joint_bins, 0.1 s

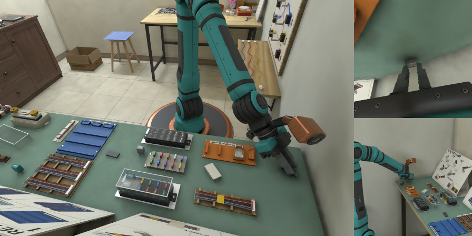R joints -17 -6 130 66 19 -80, 639 249 24, 59 50 -64, -65 76 0, 19. Camera 984 -106 560, -75 2 -66, 7 100 -4

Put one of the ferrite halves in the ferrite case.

127 125 128 112 125 149 0
